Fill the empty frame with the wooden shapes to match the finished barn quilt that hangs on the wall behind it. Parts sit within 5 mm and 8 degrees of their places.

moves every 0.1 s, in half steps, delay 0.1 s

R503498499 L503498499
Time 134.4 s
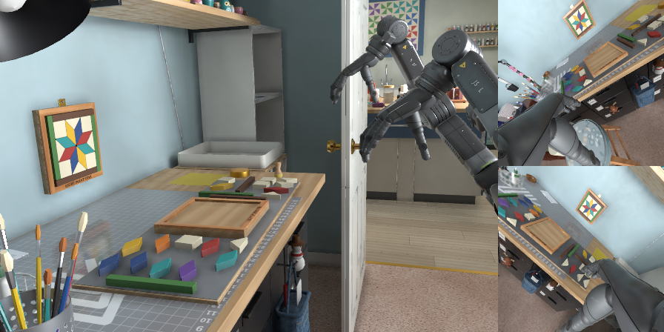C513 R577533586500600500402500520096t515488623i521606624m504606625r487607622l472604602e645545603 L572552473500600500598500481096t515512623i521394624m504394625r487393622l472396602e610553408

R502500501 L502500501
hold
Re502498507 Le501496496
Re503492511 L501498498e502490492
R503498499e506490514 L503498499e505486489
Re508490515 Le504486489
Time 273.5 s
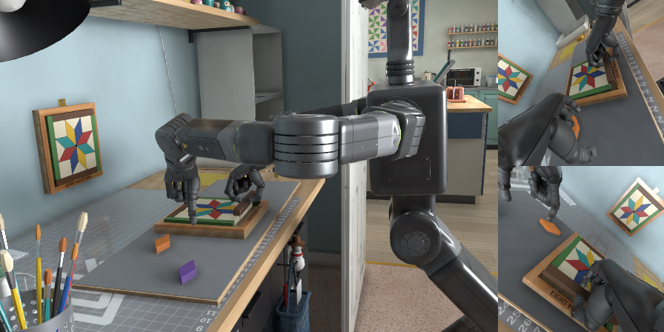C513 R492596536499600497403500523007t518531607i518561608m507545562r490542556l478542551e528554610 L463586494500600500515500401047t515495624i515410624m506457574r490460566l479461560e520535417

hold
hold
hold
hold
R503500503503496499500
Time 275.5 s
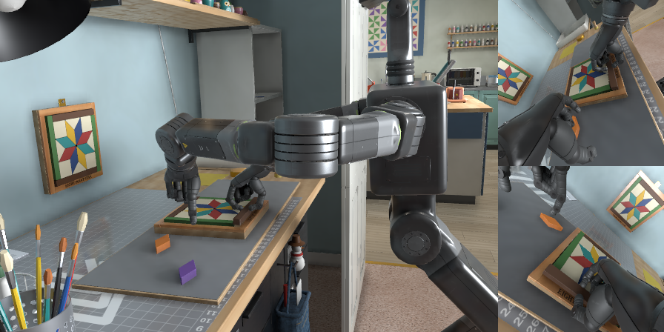C513 R493600535500600499403500525007t518531607i518561608m507545562r490542556l478542551e528557608 L463585494500600500515500401047t515495624i515410624m506457574r490460566l479461560e520535417

R502498501
hold
R499498504
R498498508500498500500
R497498510
R500498508t499510495i502490494r500501500
hold
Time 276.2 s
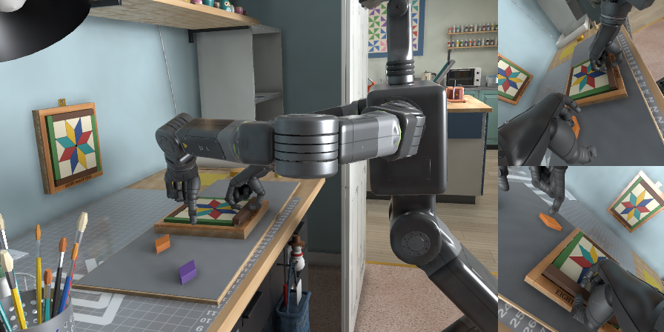C513 R492600536500600499403501524007t518531607i518561608m507545562r490542556l478542551e528557609 L463585494500600500515500401047t515495624i515410624m506457574r490460566l479461560e520535417

R501498503
hold
hold
R501500503
R501502503
R501504503
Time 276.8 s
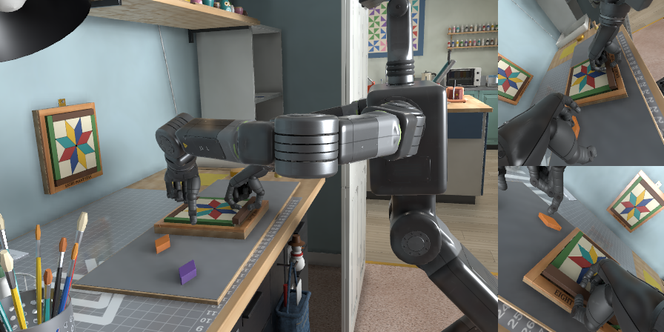C513 R492600536500600499403501524007t518531607i518561608m507545562r490543556l478542551e528557609 L463585494500600500515500401047t515495624i515410624m506457574r490460566l479461560e520535417

R501504503
R501506503
R503506503e500496500
hold
hold
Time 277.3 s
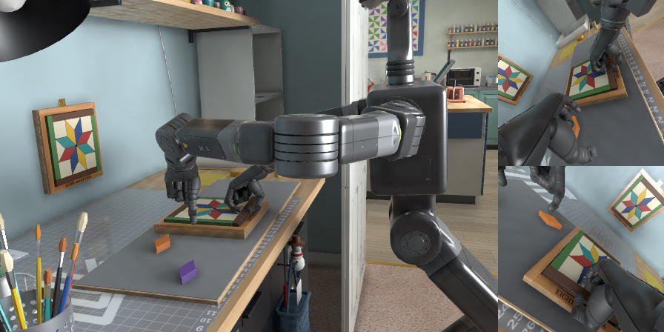C513 R492602536500600499403501524007t518531607i518561608m507545562r490543556l478542551e528557610 L463585494500600500515500401047t515495624i515410624m506457574r490460566l479461560e520535417

hold
hold
Rt499507497i501492496
Rt500503499i501497499
Rt500499500i500501500
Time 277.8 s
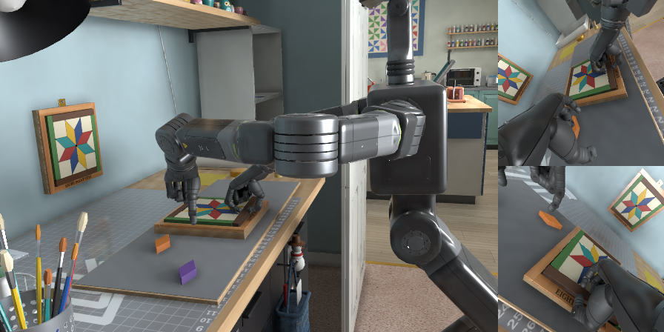C513 R492602536500600499403501524007t518531607i518561608m507545562r490543556l478542551e528557610 L463585494500600500515500401047t515495624i515410624m506457574r490460566l479461560e520534417

Rt500498500
Rt500497500i500502500
R502498501i500503500m500499502r500499502l500499501
Rt499499500m500499507l501498503
Rt499500500m500498507r500498506l501498506
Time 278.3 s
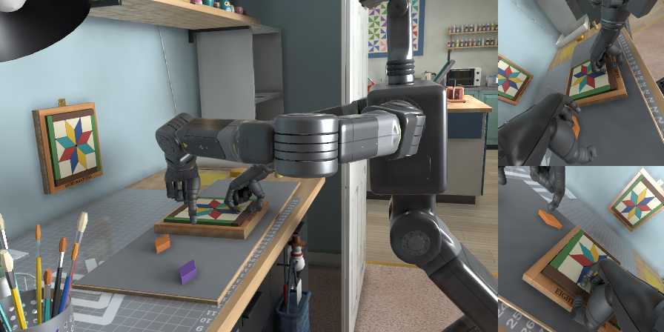C513 R492602537500600499403501524010t518529607i518563608m507545563r490543557l478541551e528557610 L463585494500600500515500401047t515495624i515410624m506457574r490460566l479461560e520534417

Rm500499507r500499504
Rm500500505
Rm500501504r500500502l500500502
R502492501l500500502
R502486501r500500502
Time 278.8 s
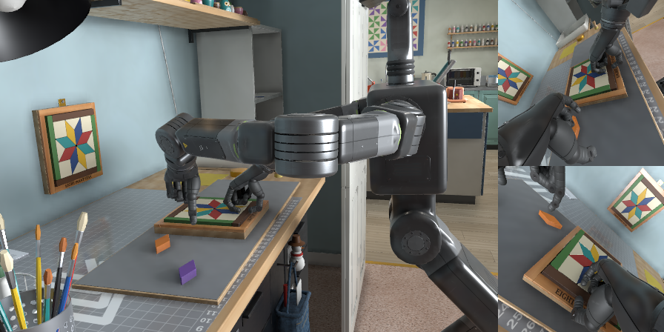C513 R492602537500600499403501524010t517528607i518565608m507543573r490541562l479539557e528557610 L463585494500600500515500401047t515495624i515410624m506457574r490460566l479461560e520534417

R502476501r500500502
R504470501r500500502l500500501
R504476501
Rr500499501
hold
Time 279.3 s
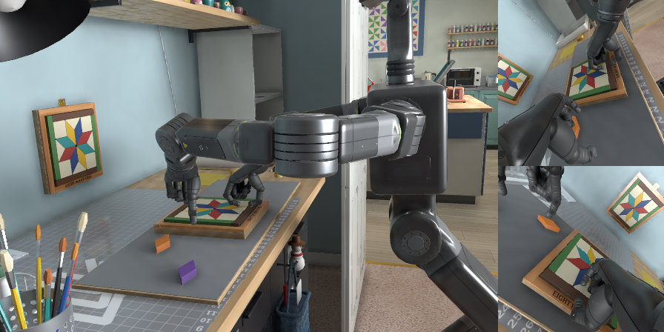C513 R492597536500600499403501524011t517528607i518565608m507544574r490541565l478539559e528554610 L463585494500600500515500401047t515495624i515410624m506457574r490460566l479461560e520534417

hold
R501480503t500495500i499505499
R503460505t499490501i498511499
R504440522499494502500t498486504i497515504e501458523
R504436547499488502500t497484511i498517513e513436554
R504454587500482500500t499485515i499512515e534448592
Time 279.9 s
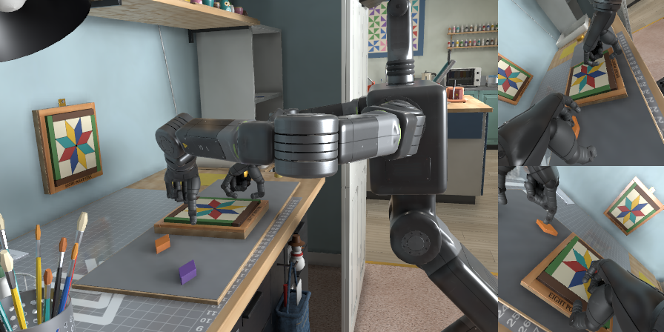C513 R492591538500600499403500523025t517519608i516575608m507544574r490540566l478539560e528551611 L463585494500600500515500401047t515495624i515410624m506457574r490460566l479461560e520535417

R505478619500474500500e562476624
R506496636500470500500i500503504e584512633
R506496636500470500500
R507498634502470501500
R505498631502470501500
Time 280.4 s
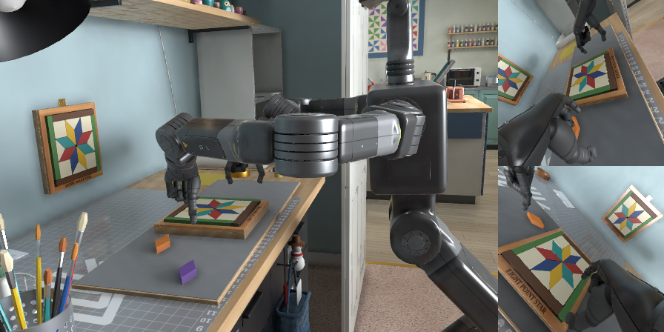C513 R493585565500600499400500502047t516504623i515589624m507544574r490540566l478539560e544546640 L463585494500600500515500401047t515495624i515410624m506457574r490460566l479461560e520534417

R505498625500470500500
R504498610500474500500
R503498585500482500500
R503498557502488501500
R502500528
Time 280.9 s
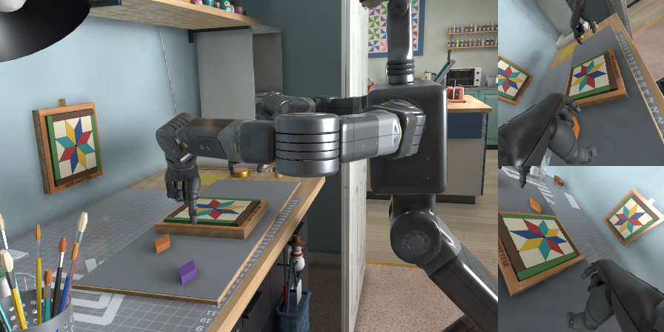C513 R493585594500600500402500479047t515504623i515589624m507544574r490540566l478539560e569547659 L463585494500600500515500401047t515495624i515410624m506457574r490460566l479461560e520535417

R501502509500496500500
hold
R502500501500500500500
hold
hold
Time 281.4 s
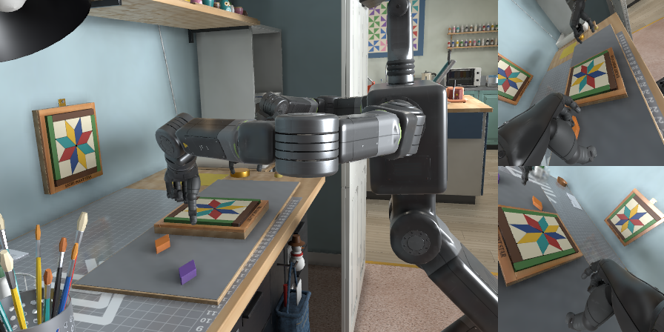C513 R493585597500600500403500476047t515504623i515589624m507544574r490540566l478539560e572547660 L463585494500600500515500401047t515495624i515410624m506457574r490460566l479461560e520535417

hold
hold
hold
hold
hold
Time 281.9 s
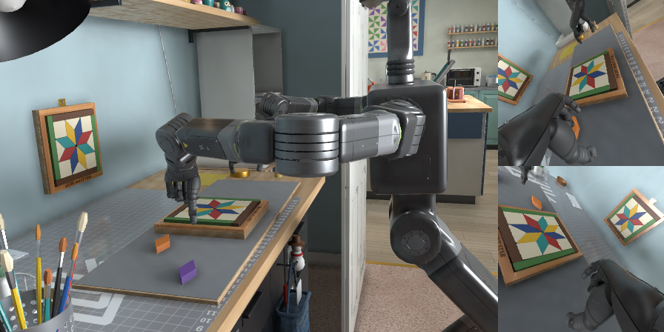C513 R493586598500600500403500476047t515504623i515589624m507544574r490540566l478539560e572547660 L463585494500600500515500401047t515495624i515410624m506457574r490460566l479461560e520535417

hold
hold
hold
hold
hold
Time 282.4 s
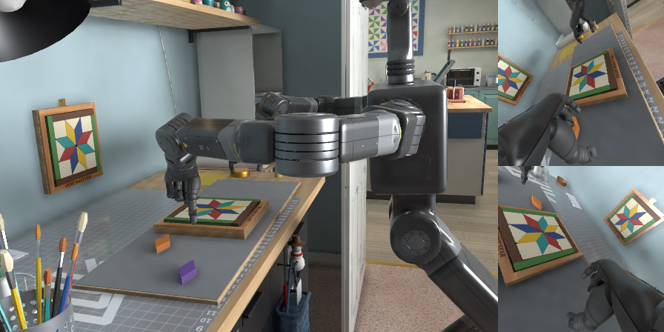C513 R493586598500600500403500476047t515504623i515589624m507544574r490540566l478539560e572547660 L463585494500600500515500401047t515495624i515410624m506457574r490460566l479461560e520535417

done
